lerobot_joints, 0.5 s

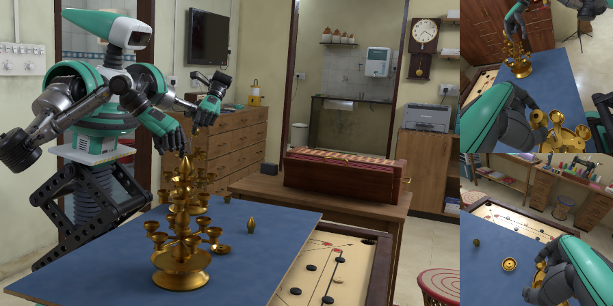R joints 15 59 18 124 74 -84 33, 457 -301 334, 0 37 -93, 100 0 0, 28, tips 15 17 124, 15 77 126, 6 43 74, -10 40 66, -21 39 59. L joints 57 53 -34 126 105 -84 1, 344 85 339, -33 -13 -93, -35 94 -1, 15, tips 15 -27 124, 16 -70 125, 7 -45 63, -10 -42 56, -22 -42 51. Torso joints 226. Base. Camera 1031 -1377 581, -35 92 -20, 93 36 6
{"right_j1.pos": 14.8, "right_j2.pos": 58.8, "right_j3.pos": 17.7, "right_j4.pos": 123.8, "right_j5.pos": 74.3, "right_j6.pos": -83.9, "right_j7.pos": 32.8, "right_grip.pos": 29, "right_thumb_x.pos": 15.0, "right_thumb_y.pos": 17.0, "right_thumb_z.pos": 124.2, "right_index_x.pos": 14.6, "right_index_y.pos": 77.1, "right_index_z.pos": 125.5, "right_middle_x.pos": 6.5, "right_middle_y.pos": 43.3, "right_middle_z.pos": 73.7, "right_ring_x.pos": -9.6, "right_ring_y.pos": 40.0, "right_ring_z.pos": 66.3, "right_little_x.pos": -20.9, "right_little_y.pos": 39.5, "right_little_z.pos": 59.5, "left_j1.pos": 57.2, "left_j2.pos": 52.7, "left_j3.pos": -34.3, "left_j4.pos": 125.6, "left_j5.pos": 104.5, "left_j6.pos": -84.2, "left_j7.pos": 1.1, "left_grip.pos": 16, "left_thumb_x.pos": 15.4, "left_thumb_y.pos": -27.4, "left_thumb_z.pos": 124.0, "left_index_x.pos": 15.7, "left_index_y.pos": -69.9, "left_index_z.pos": 125.1, "left_middle_x.pos": 6.6, "left_middle_y.pos": -45.3, "left_middle_z.pos": 62.6, "left_ring_x.pos": -10.5, "left_ring_y.pos": -42.2, "left_ring_z.pos": 56.2, "left_little_x.pos": -21.9, "left_little_y.pos": -41.7, "left_little_z.pos": 51.2, "t1.pos": 225.7, "forward.pos": 0.0, "left.pos": 0.0, "turn_left.pos": 0.0}

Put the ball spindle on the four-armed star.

{"right_j1.pos": 14.8, "right_j2.pos": 58.8, "right_j3.pos": 17.6, "right_j4.pos": 123.7, "right_j5.pos": 74.3, "right_j6.pos": -83.9, "right_j7.pos": 32.7, "right_grip.pos": 29, "right_thumb_x.pos": 15.1, "right_thumb_y.pos": 17.0, "right_thumb_z.pos": 124.3, "right_index_x.pos": 14.6, "right_index_y.pos": 77.1, "right_index_z.pos": 125.5, "right_middle_x.pos": 6.5, "right_middle_y.pos": 43.6, "right_middle_z.pos": 73.4, "right_ring_x.pos": -9.6, "right_ring_y.pos": 40.0, "right_ring_z.pos": 66.3, "right_little_x.pos": -21.5, "right_little_y.pos": 39.6, "right_little_z.pos": 58.9, "left_j1.pos": 53.2, "left_j2.pos": 58.0, "left_j3.pos": -30.8, "left_j4.pos": 130.5, "left_j5.pos": 106.4, "left_j6.pos": -82.1, "left_j7.pos": 0.0, "left_grip.pos": 0, "left_thumb_x.pos": 17.2, "left_thumb_y.pos": -46.2, "left_thumb_z.pos": 117.9, "left_index_x.pos": 17.9, "left_index_y.pos": -51.3, "left_index_z.pos": 120.0, "left_middle_x.pos": 6.6, "left_middle_y.pos": -44.5, "left_middle_z.pos": 63.1, "left_ring_x.pos": -10.7, "left_ring_y.pos": -42.4, "left_ring_z.pos": 55.8, "left_little_x.pos": -21.2, "left_little_y.pos": -40.9, "left_little_z.pos": 51.9, "t1.pos": 225.7, "forward.pos": 0.1, "left.pos": -0.1, "turn_left.pos": 0.0}
